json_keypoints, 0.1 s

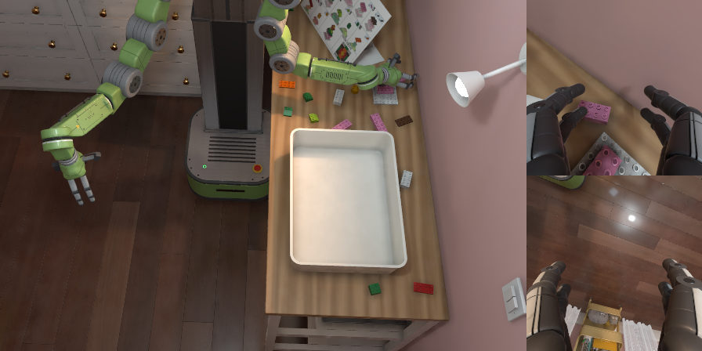R 587 -437 157, 0 0 -100, 94 35 0, 126, tips 18 -74 147, 18 74 147, -18 74 147, -18 -74 147. L 16 693 79, -51 72 -46, 78 62 11, 79, tips 18 48 147, 18 -48 147, -18 -47 147, -18 48 147. Base. Camera 1351 134 1648, -48 1 -88, -3 100 3
{"right": {"points": [587.3, -436.8, 277.3, 519.0, -462.1, 157.2, 655.9, -411.2, 157.4], "thumb": [18.4, -73.9, 146.7], "index": [18.4, 73.7, 146.7], "middle": [-18.4, 73.7, 146.7], "ring": [-18.4, -73.7, 146.7]}, "left": {"points": [77.2, 605.6, 134.9, 54.7, 723.2, 84.8, -22.7, 661.8, 73.9], "thumb": [18.0, 47.8, 146.7], "index": [18.4, -47.5, 146.7], "middle": [-18.4, -47.4, 146.7], "ring": [-18.4, 47.6, 146.6]}, "base": [0.0, 0.0, 0.000]}

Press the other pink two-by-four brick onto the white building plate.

{"right": {"points": [586.8, -436.5, 277.7, 518.6, -461.8, 157.6, 655.5, -410.8, 157.9], "thumb": [18.4, -73.8, 146.7], "index": [18.4, 73.6, 146.7], "middle": [-18.4, 73.6, 146.7], "ring": [-18.4, -73.6, 146.7]}, "left": {"points": [67.3, 612.2, 144.3, 39.8, 729.7, 96.5, -21.5, 659.9, 62.5], "thumb": [18.0, 47.5, 146.8], "index": [18.4, -47.2, 146.7], "middle": [-18.4, -47.0, 146.7], "ring": [-18.4, 47.2, 146.6]}, "base": [-0.2, 0.0, 0.000]}
